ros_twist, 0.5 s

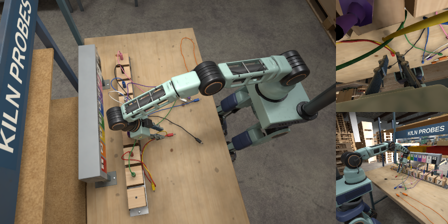R 560 89 66, -56 0 -83, 0 -100 0, 29. Base. Camera 614 405 1008, -11 -40 -91, -98 17 4

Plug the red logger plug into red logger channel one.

twist: {linear: {x: -0.069, y: 0.006, z: -0.051}, angular: {x: 0.00, y: 0.00, z: 0.05}}
gripper: {position: 0.020}
cmd_vel: {linear: {x: 0.000, y: 0.000}, angular: {z: 0.000}}
